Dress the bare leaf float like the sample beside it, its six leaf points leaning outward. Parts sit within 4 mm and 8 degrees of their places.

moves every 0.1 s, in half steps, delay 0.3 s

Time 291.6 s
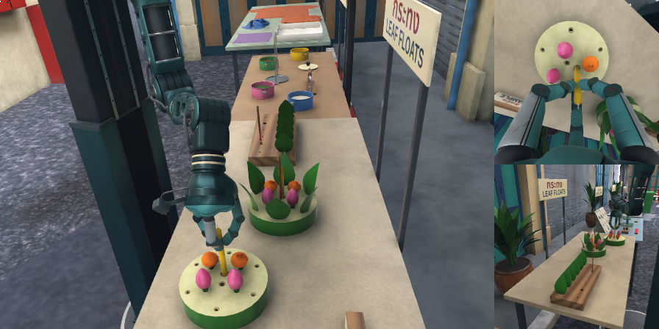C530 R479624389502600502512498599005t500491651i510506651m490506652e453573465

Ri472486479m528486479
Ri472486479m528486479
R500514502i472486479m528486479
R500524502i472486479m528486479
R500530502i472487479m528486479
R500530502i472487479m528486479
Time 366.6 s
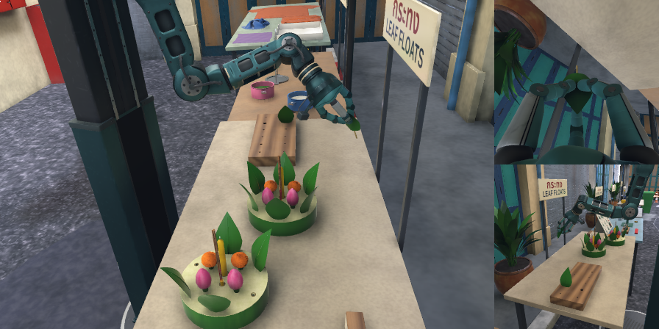C530 R561608483560579512489493599006t500489651i510506651m489506652e461573486

R438488388502532500500t499504498i493499498m512492493
R430488394500532502500t499504498i493500497m512492492
R423490399501532504500t499504498i494500497m512492492
R414492406501532508500t499504498i494500497m512491492
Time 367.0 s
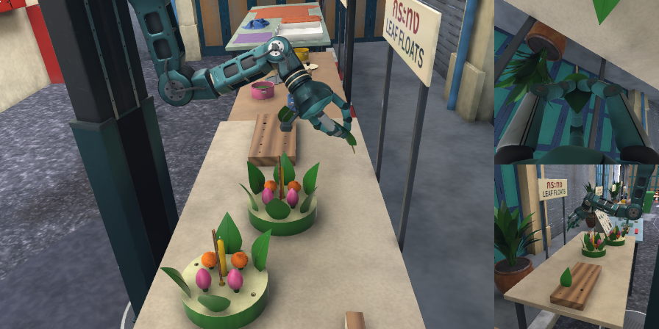C530 R551605457564577500512491599006t500489651i509505651m489506652e453574482

R409492411502532510500t499504498i494500497m512492492
R402494418500534512500t499504498i494500497m512491492
R395496426500534514500t499504498i494500497m512491492
R390500434503534516500t499504498i494500498m512491492
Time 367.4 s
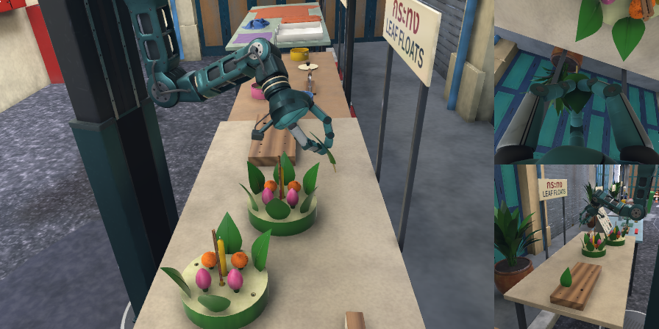C530 R534603436559579486534490593006t500489651i510506651m490506652e447575482

R387502441507532517500t499504498i494500498m512491492
R385506450509532517500t499504498i494500498m512491492
R381510454511534517500t499504498i494500498m512491492
R378518459512534514500t499504498i494501498m512491492
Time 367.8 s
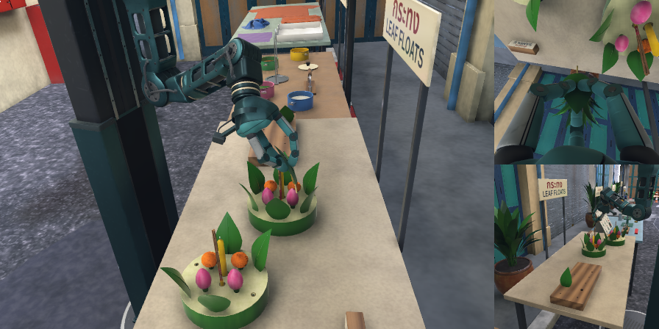C530 R511602420547585475557493582006t500489651i510506651m490506652e444575483

R378526461514534510500t499504498i494501498m512491492
R383540462515532504500t499504498i494501498m512491492
R390552461514532496500t499504498i494501498m512491492
R407566462510530488500t499504498i494501498m512491492
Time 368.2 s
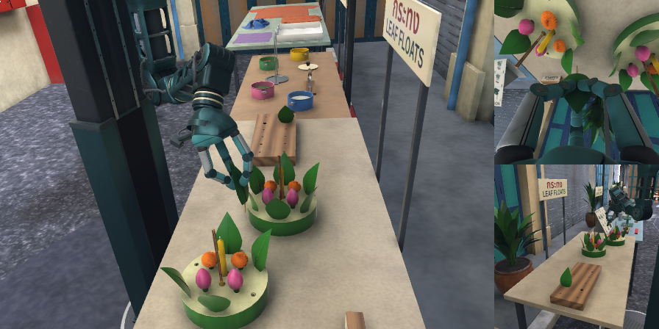C530 R485605410532591473575493566006t500489651i510506651m490506652e443575485

R430572467508524485500t499504498i494501498m512491492
R458562478502516488500t499504498i494501498m512491492
R482544489499508494500t499504498i494501498m512491492
R496524499t499504498i494501498m512491492
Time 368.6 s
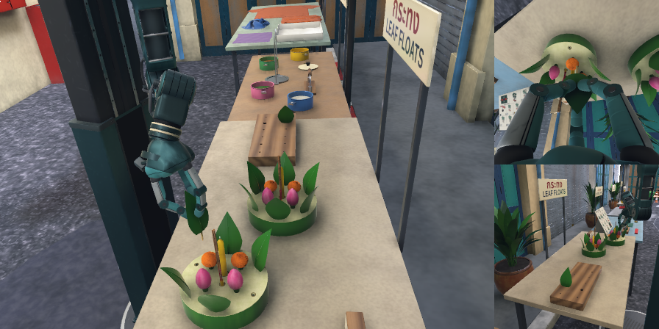C530 R462619401532592476587481545006t500489651i510506651m490506652e444575486

R502508500t499504498i494501498m512491492
R502502500500500500500t499504498i494502498m512491492
Rt499504498i494502498m512491492
Rt499504498i494502498m513491492
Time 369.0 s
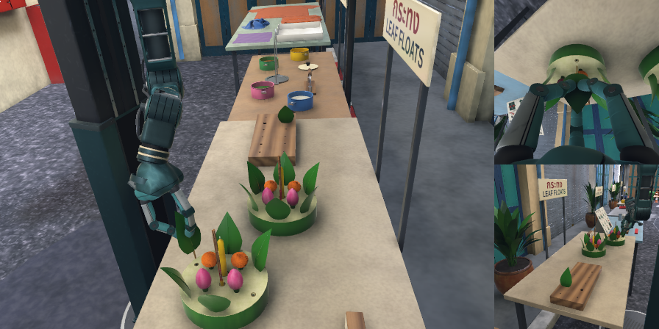C530 R460625399534590474588479542006t500489651i510506651m490506652e444575486

R500500500t499504498i494502498m513491492
R498504500500498502500t499504498i494502498m513491492
R498510500501496504500t499504498i494502498m513491492
R498516500t499504498i494502498m513491492
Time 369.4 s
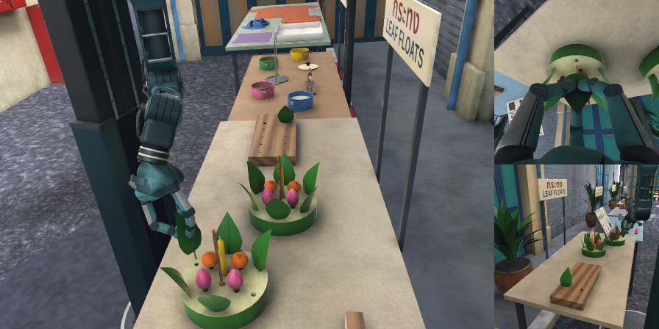C530 R460625399534590474588479542006t500489651i510506651m490506652e444575486

R500518500t499504498i494502498m513491492
R500518500t499504498i494502498m513491492
R500518500t499504498i494502498m513491492
R500522500t499504498i494502498m513491492
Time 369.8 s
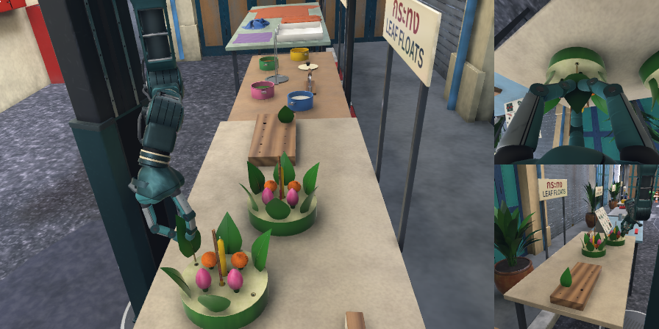C530 R460627399533591475588480543006t500489651i510506651m490506652e444575486

R502524500t499504498i494502498m513491492
R502524498t499504498i494502498m513491492
R500520498t499504498i494502498m513491492
Rt499504498i494502498m513490492
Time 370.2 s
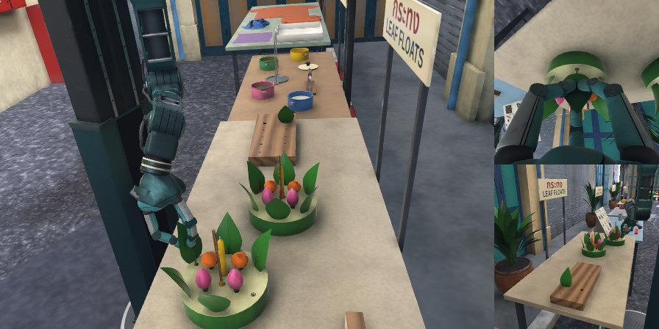C530 R460632399533591475588480543006t500489651i510506651m490506652e444575486

Rt499504498i494502498m513490492
R500500502t499504498i494502498m513490491
Rt499504498i494502498m513490491
R500500500t499503499i495501499m510493494
